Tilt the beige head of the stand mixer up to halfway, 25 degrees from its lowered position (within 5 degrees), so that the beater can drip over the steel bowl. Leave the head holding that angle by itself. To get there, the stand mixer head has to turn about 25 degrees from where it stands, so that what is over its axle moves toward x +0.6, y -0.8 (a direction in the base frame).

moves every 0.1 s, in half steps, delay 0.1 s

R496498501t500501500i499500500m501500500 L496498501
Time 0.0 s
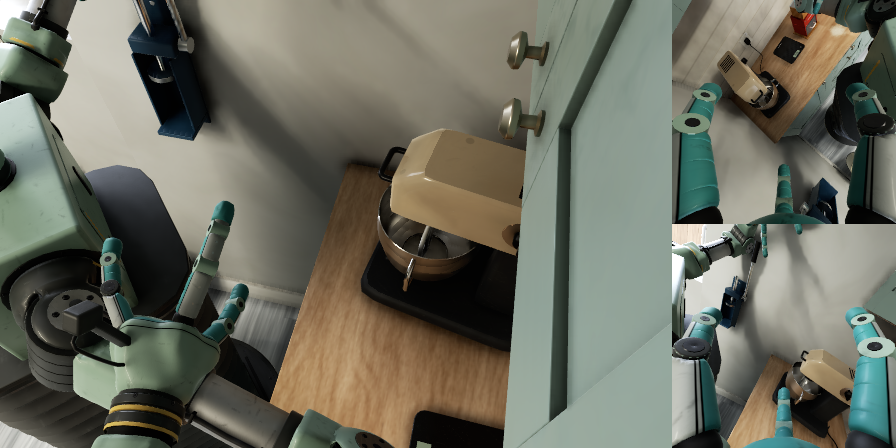C556 R461614316506507600600507494142t500418647i571541647m429541647e502660270 L438584404552573456433502426142t500582647i571459647m429459647e398596471

R501484504496502499500t500509500i492496500m508496500
R510466507489506497500t500512500i490494500m510494500
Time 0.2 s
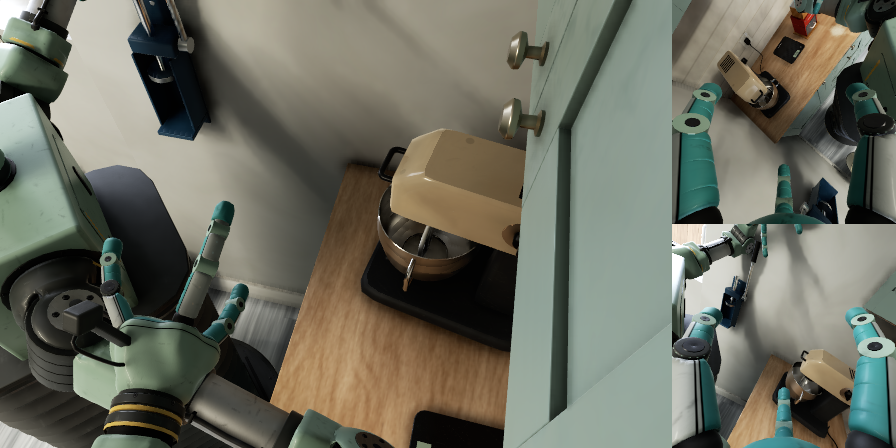C556 R461614316506507600600507494142t500419647i570541647m430541647e502660270 L438584404552573456433502426142t500582647i571459647m429459647e398596471

R521444517479512493500t500511500i491494500m509494500
R533434530471516492500t500508499i491495499m509495499
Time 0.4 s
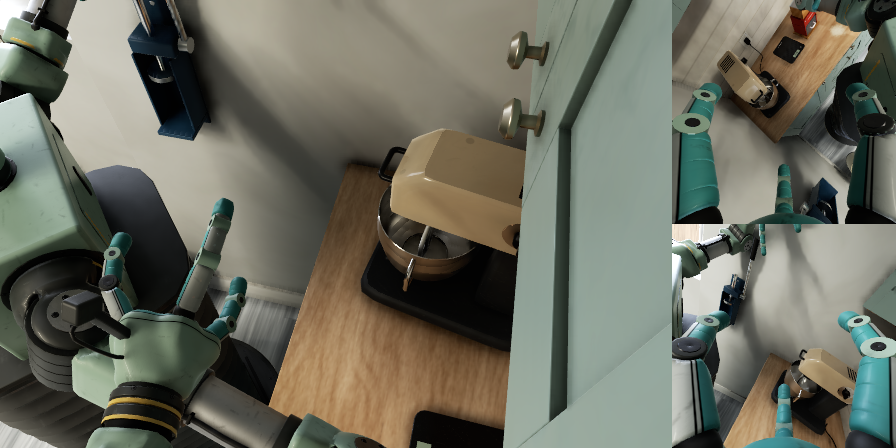C556 R462611317507510599600506492127t500428647i562536647m438536647e501659269 L438584404552573456433502426142t500582647i571459647m429459647e398596471

R542436546464520489500t500506500i491495500m509495500e466400422
R547452562462522490500t500505500i491495500m509495500e476394451 Le500500500
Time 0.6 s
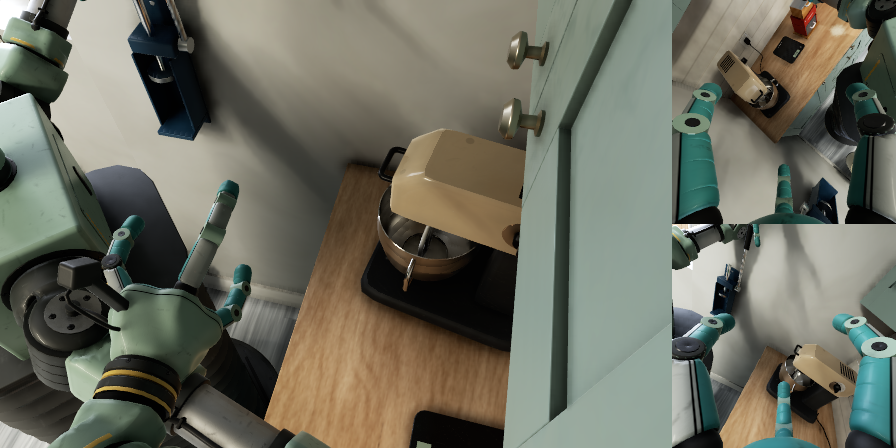C556 R465606319512519597599502487116t500433647i557533647m443533647e499652262 L438584404552573456433502426142t500582647i571459647m429459647e398596471

R550472575461524488500t500506500i490494500m510494500e490394488
R550492590461526488500t500507500i490494500m510494500e505398519
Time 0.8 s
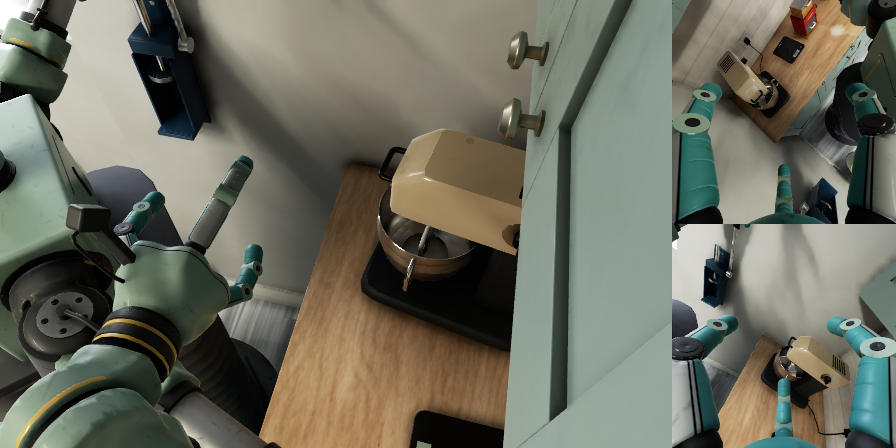C556 R470602324519530594598498481106t500436647i552530647m448530647e496644256 L437584404552573456433502426142t500582647i571459647m429459647e398596471

R551510600459526487500t500508500i490494500m510494500e518406543
R550530609459526487500t500508500i490494500m510494500e522412564
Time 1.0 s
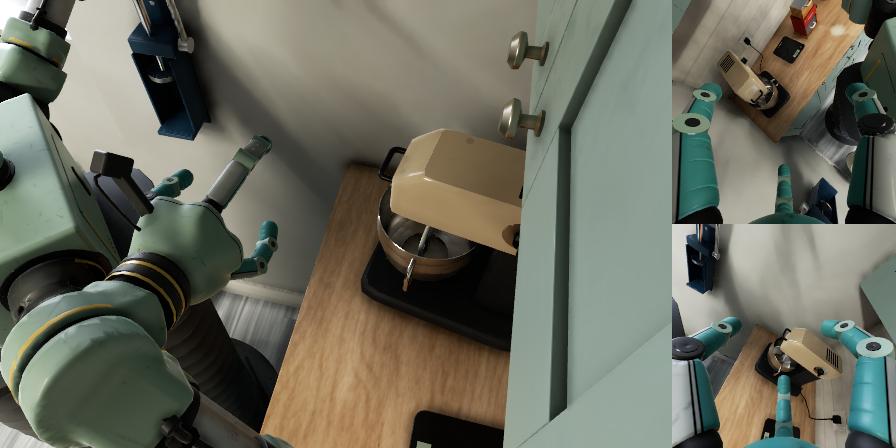C556 R474602331526539588596492475093t500441647i546526647m454526647e496635257 L438583404552573456433502425142t500582647i571459647m429459647e398596471

R548544611459524487500t500508500i490494500m510494500e523420574
R545556614459524489500t500508500i490494500m510494500e525426587
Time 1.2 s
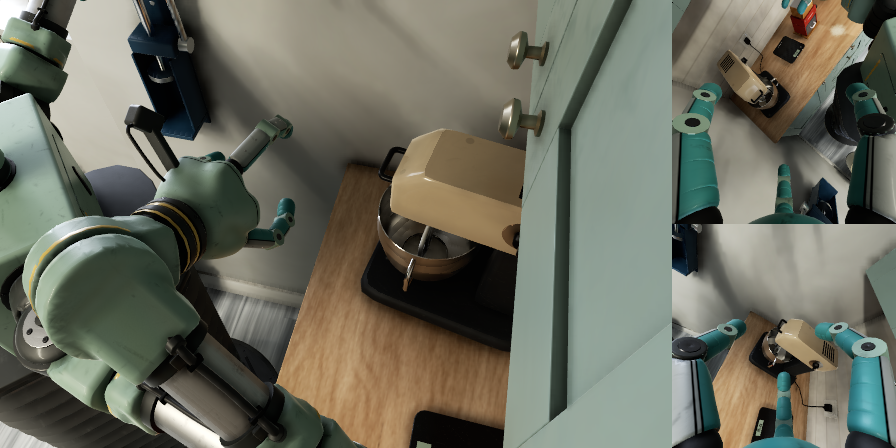C556 R479605339534549581594486469081t500446647i540523647m460523647e498627261 L438584405552573456433502425142t500582647i571459647m429459647e398596471

R543566615459522489500t500508500i489494500m511494500
R540572613459522489500t500511500i491495500m509495500
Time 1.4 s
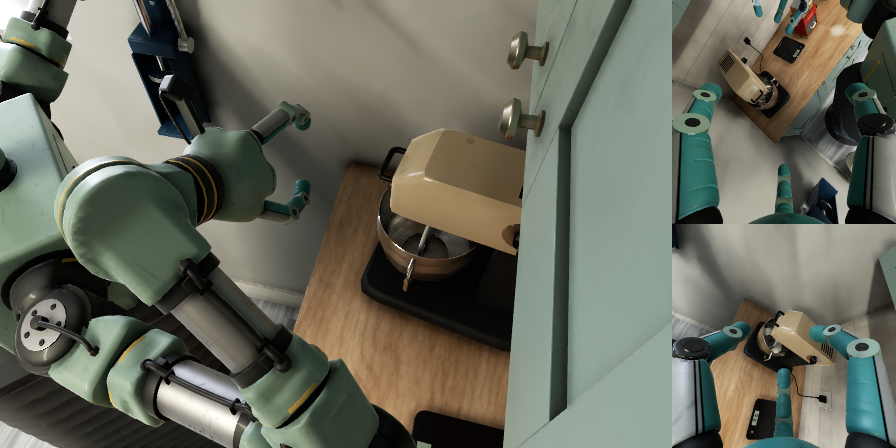C556 R484610348540557572591479465069t500451647i534520647m466520647e500621268 L438584405552573456433502426142t500582647i571459647m429459647e398596471

R540578613459522489500t500512500i495497500m505497500
R538582612461522488500t500512500i497498500m503498500
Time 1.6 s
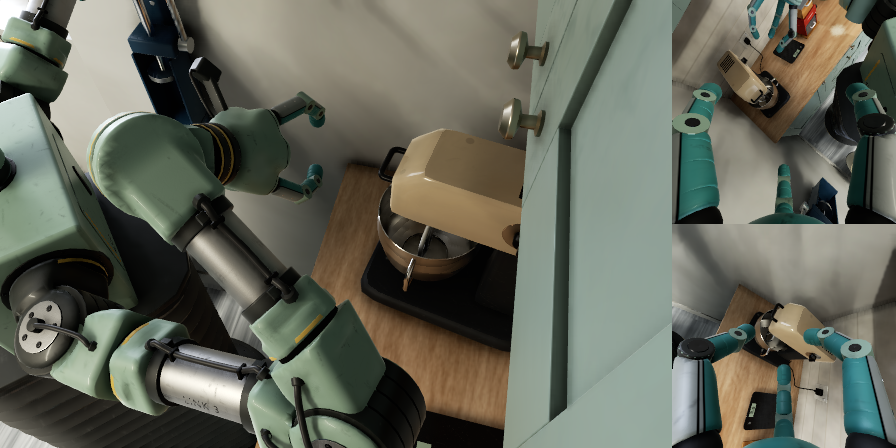C556 R488617357546563562588473462056t500457647i528516647m472516647e502616276 L438584404552573456433502426142t500582647i571459647m429459647e398596471

R537586610461522488500t500503499i497498499m503498499
R534588607461522486500t500508498i487493496m513493496e502454632
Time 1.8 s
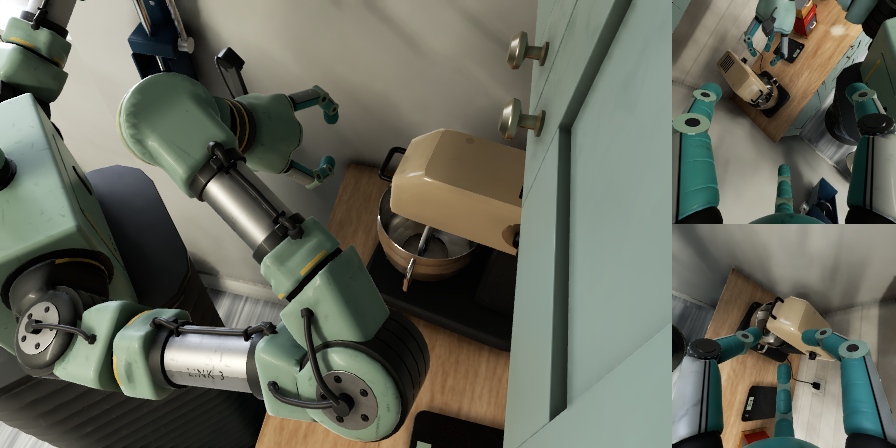C556 R492624366552568552585466460049t500465647i527516647m473516647e503611285 L438584405552573456433502425142t500582647i571459647m429459647e398596471

R535592602459524487500t500503500i499499500m501499500e490450634
R535592600459524487500t500508498i492496497m508496497e479446637
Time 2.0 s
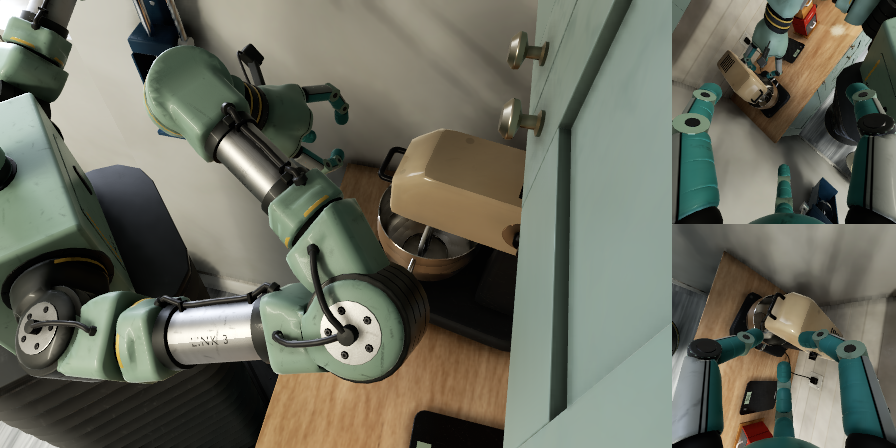C556 R495631374557572540581459459038t500467646i521512645m479512645e504608296 L438584405552573456433502425142t500582647i571459647m429459647e398596471

R534592596459524487500t500502501i506503502m494503502e470452642
R531588589459524487500e463462648
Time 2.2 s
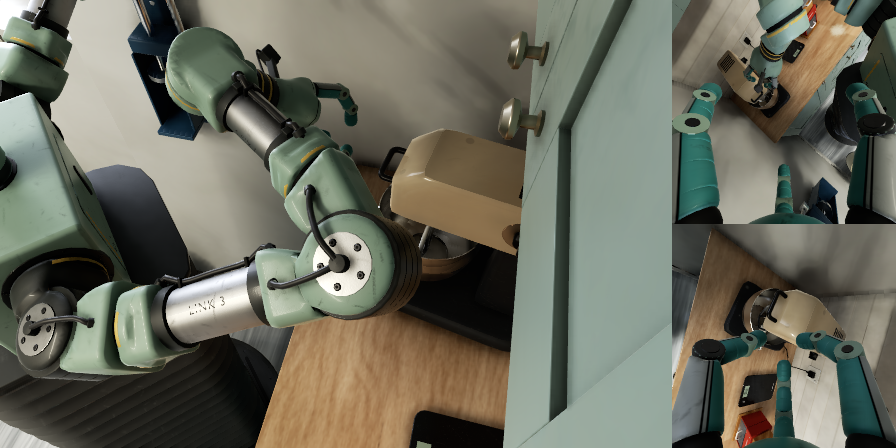C556 R498639382562574527577451459034t500470645i520512645m480512645e502603306 L438584405552573456433502425142t500582647i571459647m429459647e398596471

R531582581457524487500e459474647
R530578570457524489500e452482645
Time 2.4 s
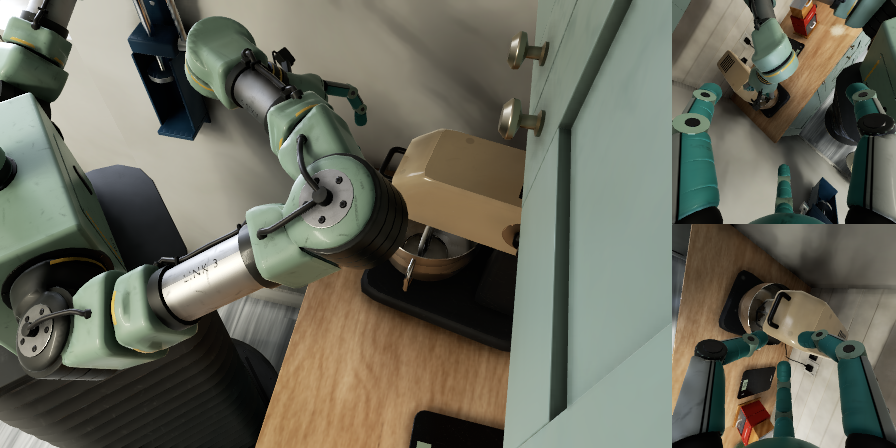C556 R502646389566574514572444460041t500470646i524514646m476514646e500599318 L437584405552573456433502426142t500582647i571459647m429459647e398596471

R528570561457522489500i501501500m499501500
R524564549459522489500
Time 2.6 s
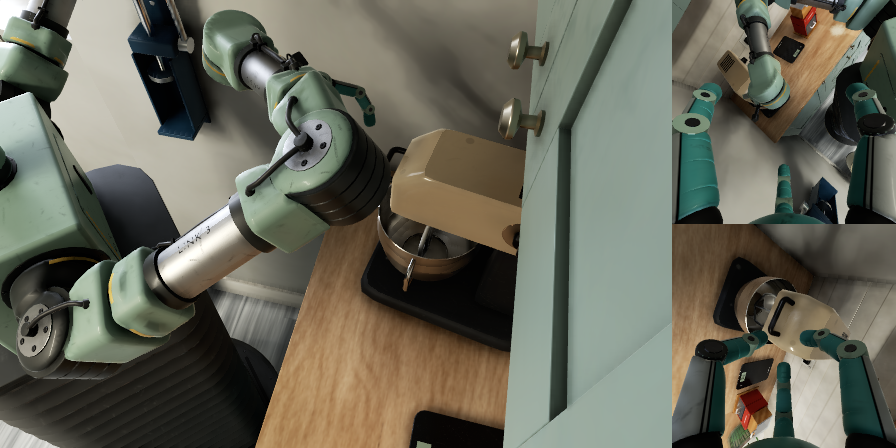C556 R505653395568573500568437463043t500470647i526515647m474515647e496597330 L437584405552573456433502425142t500582647i571459647m429459647e398596471

R523552537461522488500
R519540522464520489500
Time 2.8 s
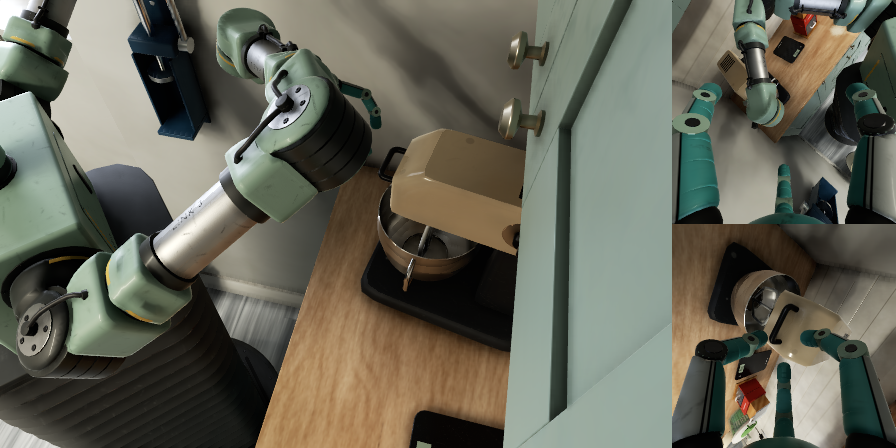C556 R507658399570570487563430467044t500470647i526515647m474515647e491597341 L437584405552573456433502425142t500582647i571459647m429459647e398596471

R516526512471518492500
R509516504477512494500
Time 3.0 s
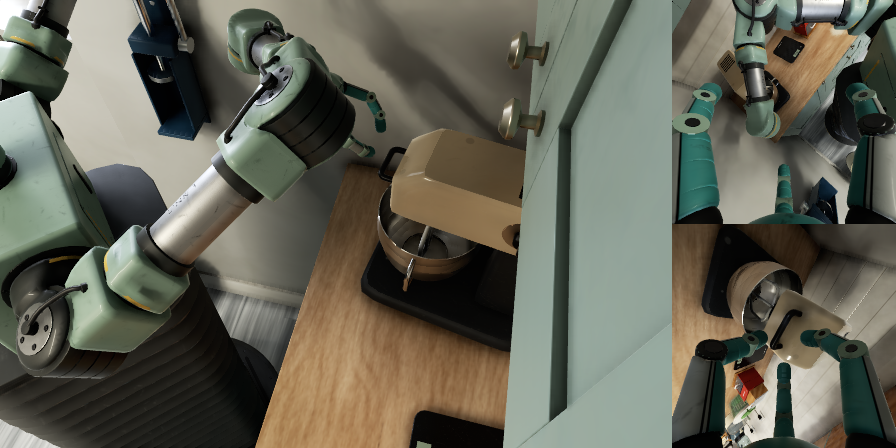C556 R509661400571566475559425470044t500470647i526515647m474515647e487598350 L437584405552573456433502425142t500582647i571459647m429459647e398596471

R506508498484508496500
R503502495491504496500
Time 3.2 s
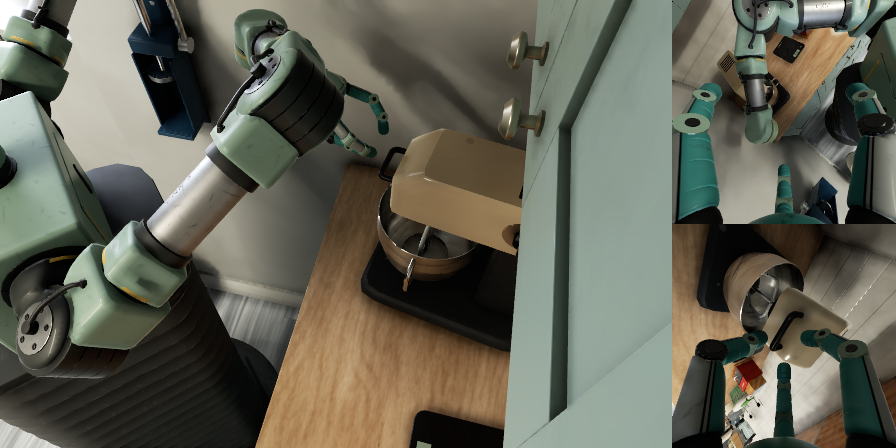C556 R510663401571563468557422473044t500470647i526515647m474515647e484599355 L437584405552573456433502426142t500582647i571459647m429459647e398596471

hold
R499498496
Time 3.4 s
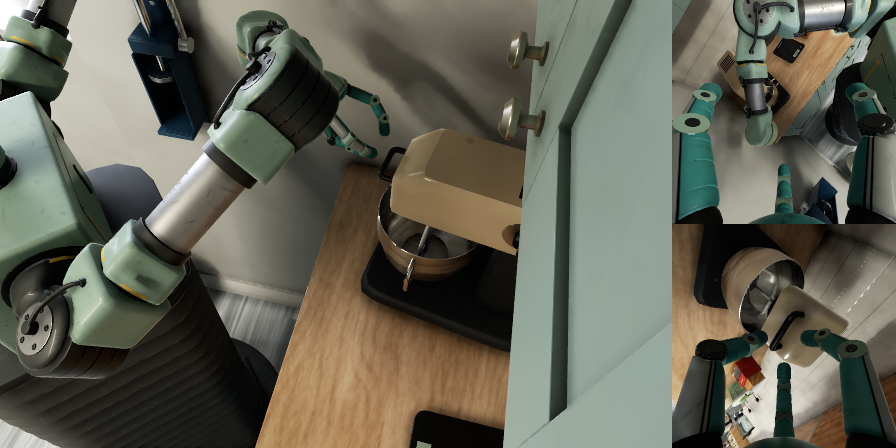C556 R510663401571562466556421475044t500470647i526515647m474515647e483599357 L437584405552573456433502426142t500582647i571459647m429459647e398596471

hold
hold
hold
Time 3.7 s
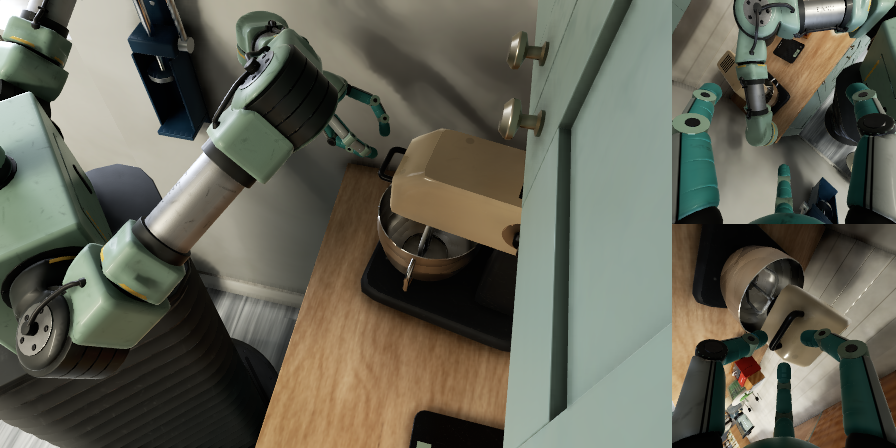C556 R510663401571561466556421475044t500470647i526515647m474515647e483599357 L437584405552573456433502426142t500582647i571459647m429459647e398596471

hold
R498496494
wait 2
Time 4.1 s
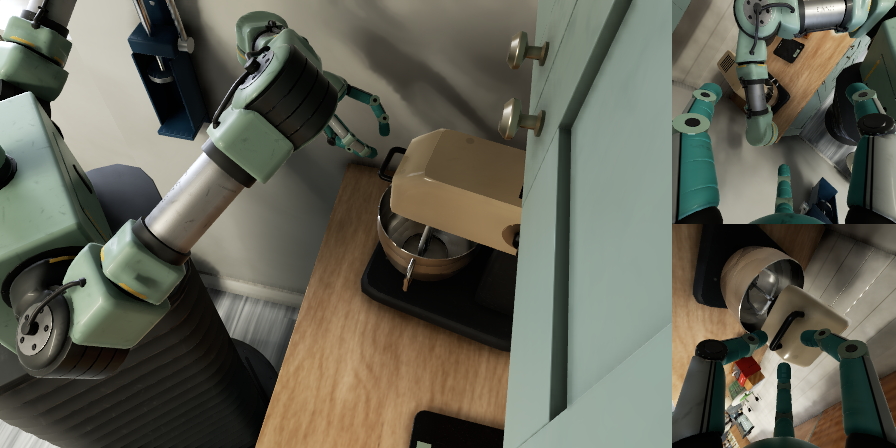C556 R510663401571561466556421475044t500470647i526515647m474515647e483599357 L437584405552573456433502426142t500582647i571459647m429459647e398596471

R498498494
hold
hold
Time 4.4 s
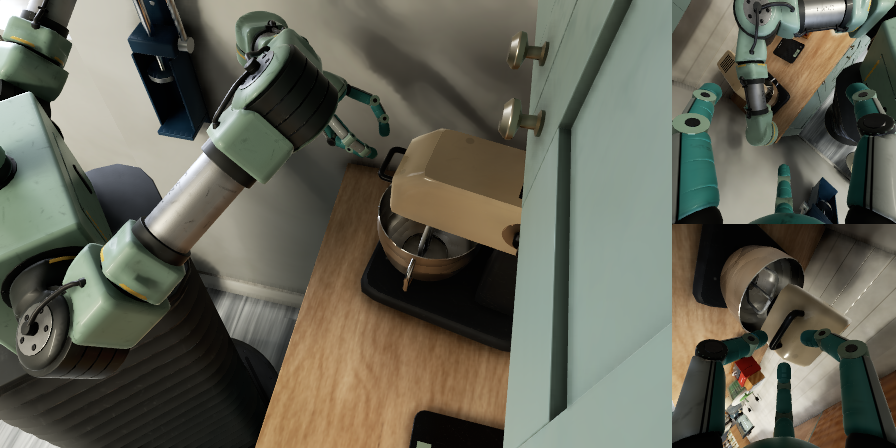C556 R510663400571561466556421475044t500470647i526515647m474515647e483599357 L437584405552573456433502426142t500582647i571459647m429459647e398596471

hold
R512510490t500505500i495497500m504497500
R525520485
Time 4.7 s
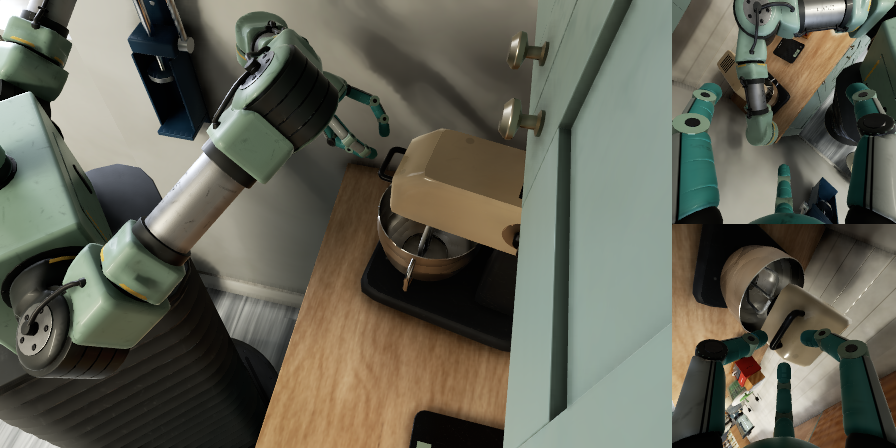C556 R510663400571561466556421475044t500470647i526515647m474515647e483599357 L437584405552573456433502426142t500582647i571459647m429459647e398596471

R536530481t500505500m505497500
R538530481t500502499i497498499m503499499
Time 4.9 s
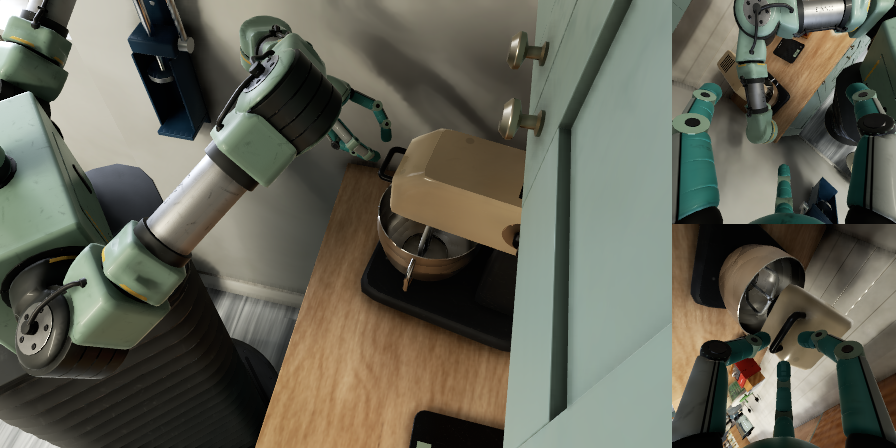C556 R512665399571561466556421475036t500474647i522513647m477513647e484600357 L437584405552573456433502426142t500582647i571459647m429459647e398596471

R531524483t500508497i490494496m510494496
R521516486t500502499i497498499m504498499
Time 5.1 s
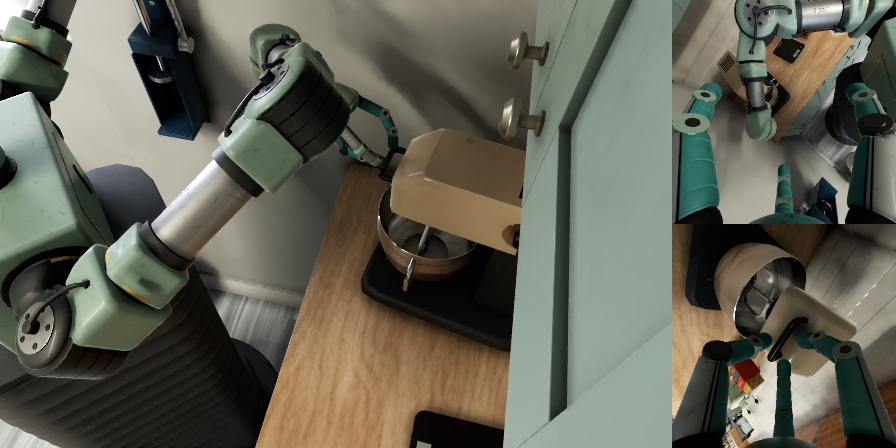C556 R515668398571561466556421475032t500476646i521512646m479512646e486602355 L437584405552573456433502426142t500582647i571459647m429459647e398596471

R512508490t500508497i489494495m511494495
R504504493t500501502i500500502m500500502
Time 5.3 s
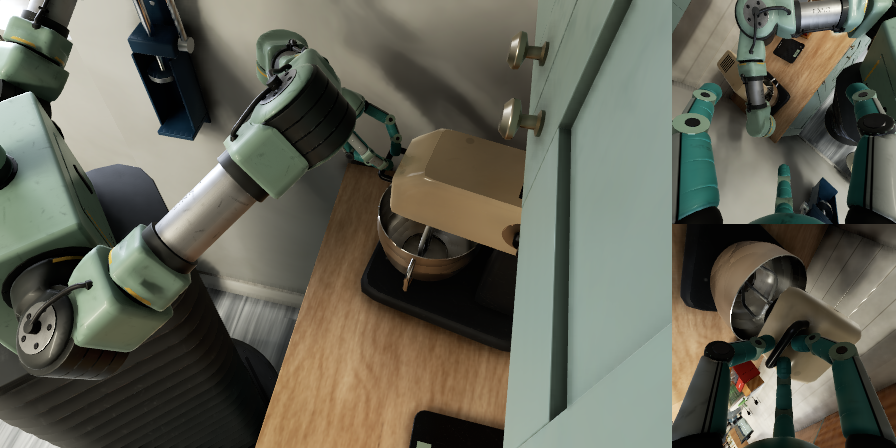C556 R517669397571561465556421475022t500480645i516509645m484509645e487603354 L438584405552573456433502426142t500582647i571459647m429459647e398596471

Ri500500502m500500502
R501500496t500495502i506503503m498500503
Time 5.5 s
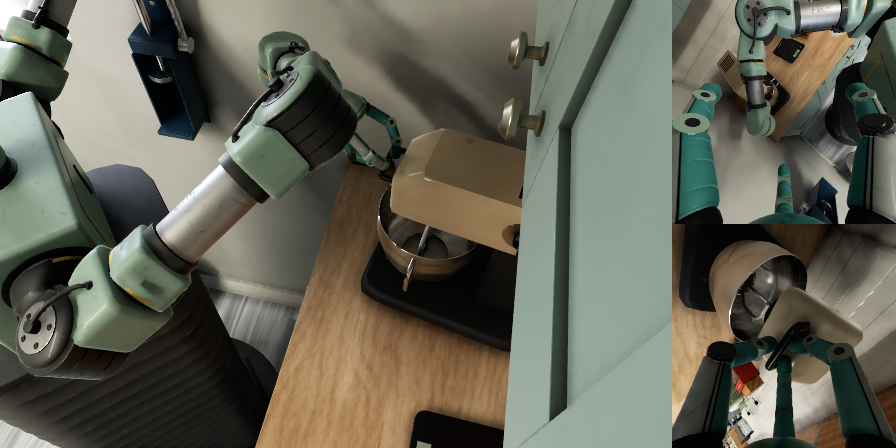C556 R518670397571561466556421475017t500482645i514508645m486508645e488604354 L437584405552573456433502426142t500582647i571459647m429459647e398596471

Rm502499501
Rm503498500
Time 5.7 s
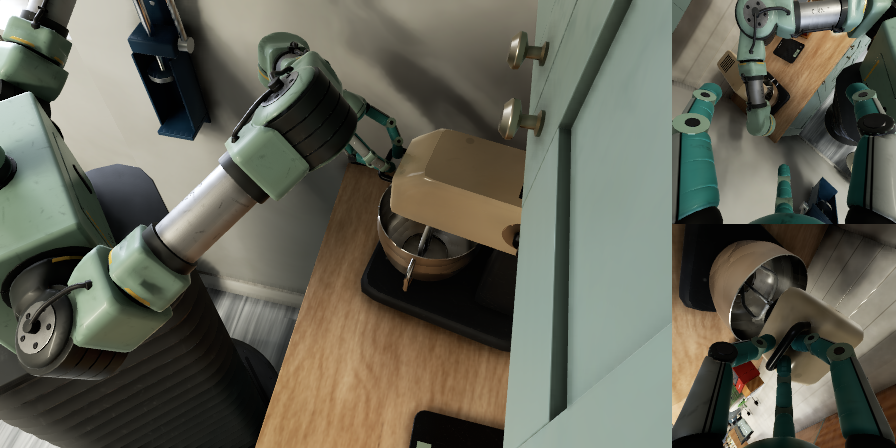C556 R518670397571561466556421475022t500479646i517510646m485509646e488604354 L437584405552573456433502426142t500582647i571459647m429459647e398596471

R501498496m504498500
R501500496m504497500
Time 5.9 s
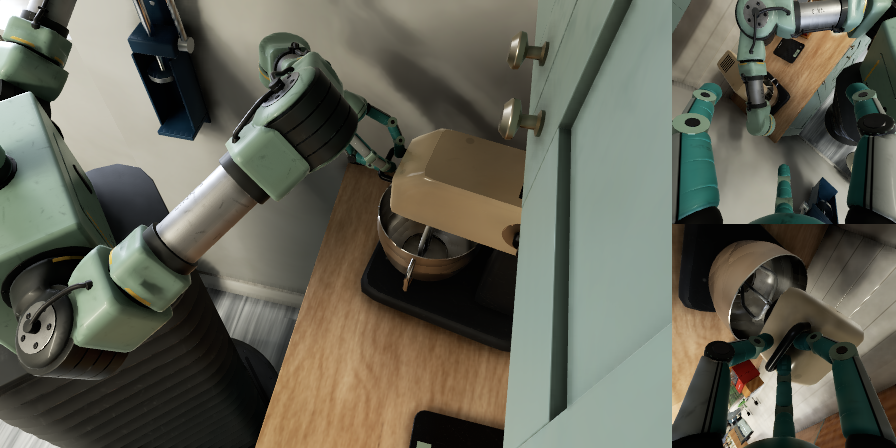C556 R518670397571561466556421475023t500477646i518511646m487508646e488604354 L437584405552573456433502426142t500582647i571459647m429459647e398596471

R501500496m504497500
R501500496m504497500
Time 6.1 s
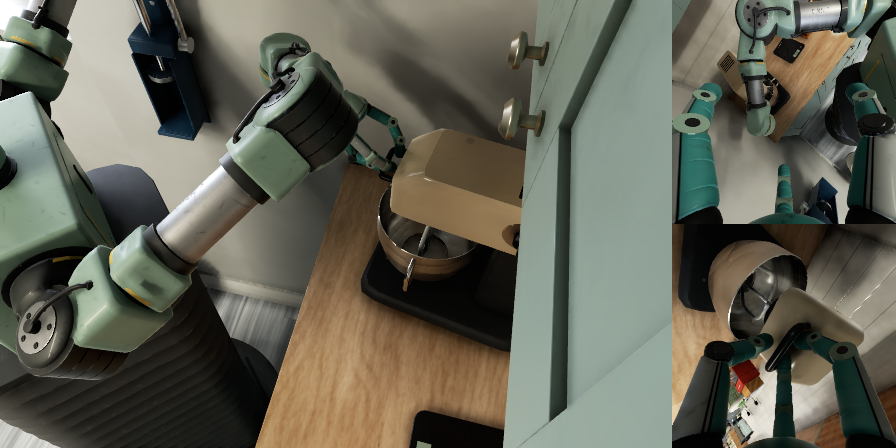C556 R518670397571561466556421475022t500477646i519511647m489507647e488604354 L437584405552573456433502426142t500582647i571459647m429459647e398596471

Rm505497500
Rm505497499
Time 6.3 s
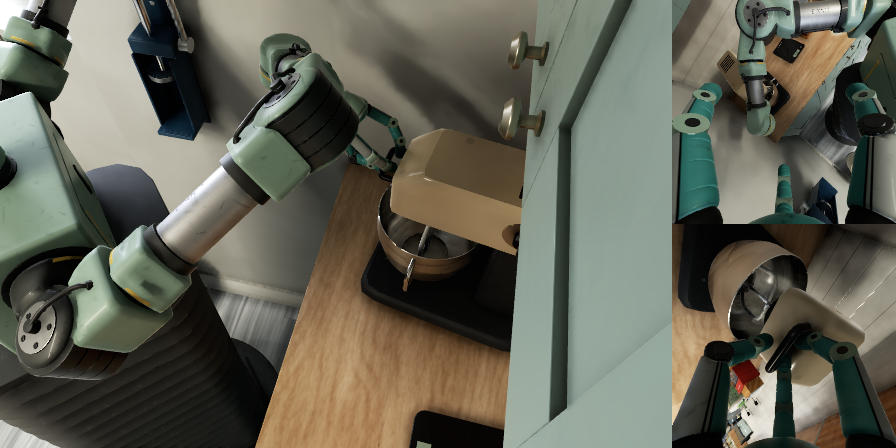C556 R518670396571561466556421475021t500477646i519511647m490506647e488604354 L437584405552573456433502426142t500582647i571459647m429459647e398596471

Rm506496499
R499498496t500508497i489494495m511493493
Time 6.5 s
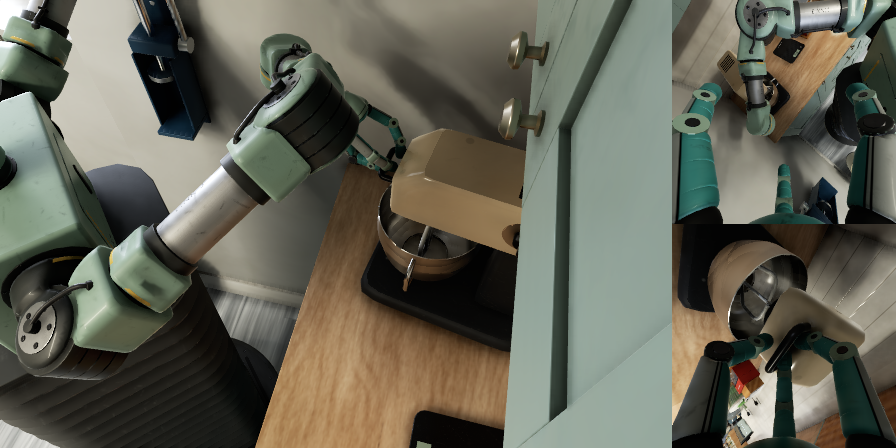C556 R518670396571561466556421475019t500477646i519511647m493505647e488604354 L437584405552573456433502426142t500582647i571459647m429459647e398596471

Rt500517492i478487487m521487483
Rt500524488i471483480m527483474
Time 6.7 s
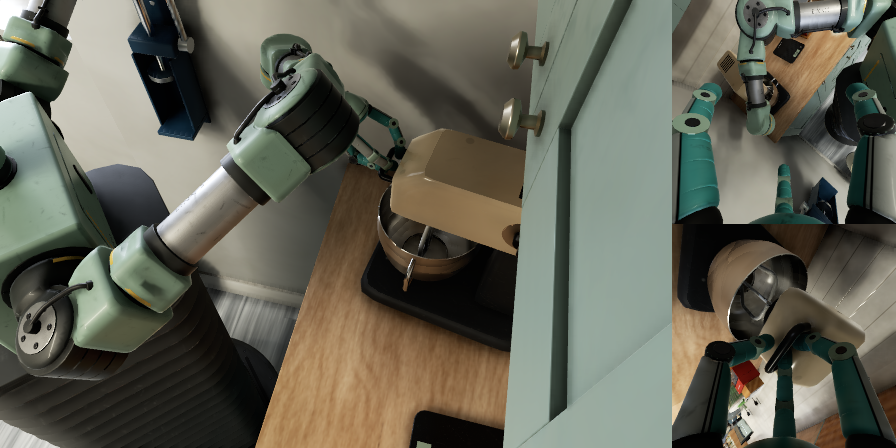C556 R518670396571561466556421475010t500481645i514508644m497504646e488604354 L437584405552573456433502426142t500582647i571459647m429459647e398596471

R496498499501500502500t500518491i478488485m524484478
R494494500
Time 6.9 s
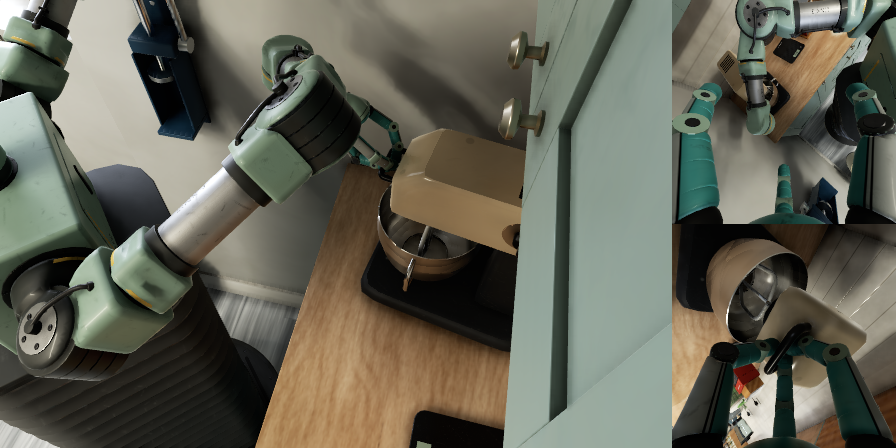C556 R519671396571561465556421475000t500487643i508503641m499502643e489604353 L438584405552573456433502426142t500582647i571459647m429459647e398596471

R496482499
R498468499502500501500t500515491i480490486m524486479
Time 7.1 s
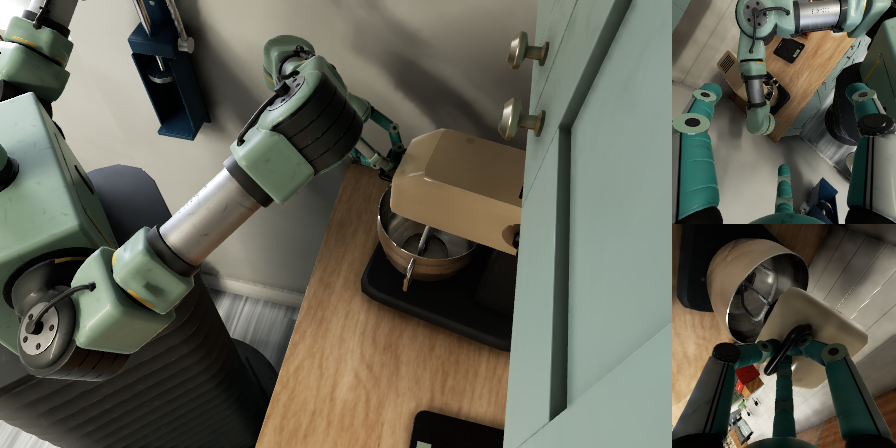C556 R519671396571562465557421475000t500488643i508503642m499501643e489605353 L438584405552573456433502426142t500582647i571459647m429459647e398596471

R503448495503500503500t500516491m524486479
R509428493505500505500i479491486e499470473
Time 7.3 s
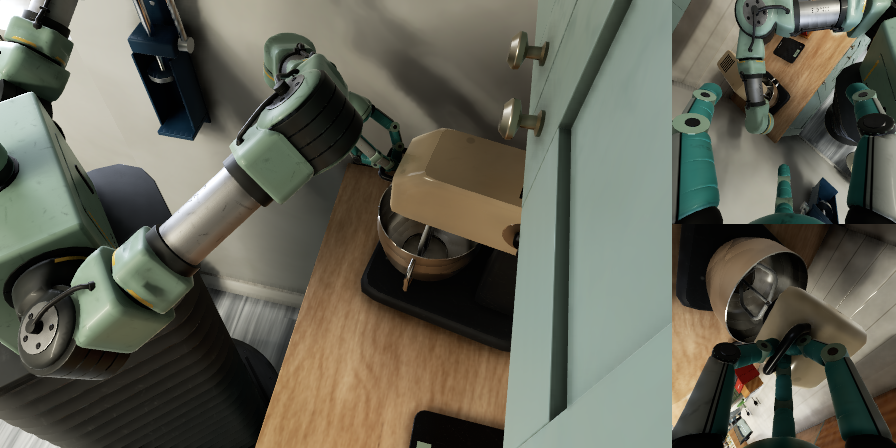C556 R519670396570562465557422475000t500487644i508502642m499500644e489604353 L438584405552573456433502425142t500582647i571459647m429459647e398596471

R516412489506500507500e497462468
R520396488506500507500t500518490e496458464
